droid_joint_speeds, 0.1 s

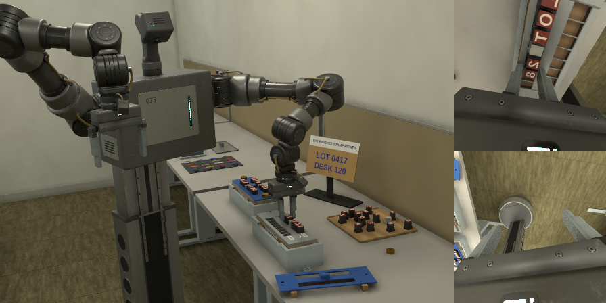R joints -29 140 48 121 -70 39 161, 421 -319 429, 0 0 -100, 0 -100 0, 110. L joints 91 36 -115 125 -69 -13 -24, 401 245 103, 0 0 -100, -34 -94 0, 27. Torso joints 837. Base. Camera 1559 -852 750, -77 58 -26, 61 79 -6

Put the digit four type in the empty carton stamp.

[0.00, 0.00, 0.00, 0.00, 0.00, 0.00, 0.00, 0.00, 0.15, 0.02, 0.06, 0.11, -0.08, 0.14, 0.11, 0.75, 0.000, 0.000, 0.000, 0.00]
